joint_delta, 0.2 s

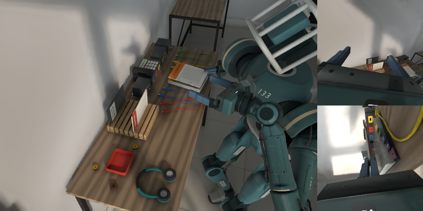R joints -24 1 104 77 -72 98 -14, 32 -566 64, 99 -14 -7, -9 -12 -99, 5. L joints 75 50 -27 138 -104 58 26, 366 67 557, 57 -82 -7, -82 -55 -17, 110. Torso joints 411. Base. Camera 664 637 1112, -18 -68 -71, -96 28 -2

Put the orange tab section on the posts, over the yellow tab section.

R502495508525493500516495 L497502501501500498499500 T501 B500500500
